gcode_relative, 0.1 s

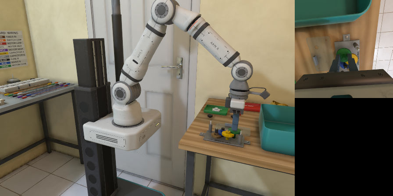R 559 10 879, -1 0 -100, 2 -100 0, 22. Base. Camera 594 -821 1236, -44 85 -29, 89 45 -2

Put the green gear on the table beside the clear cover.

G91 G1 X0.0 Y0.0 Z0.0 A0.0 B0.0 C0.0 S0.0
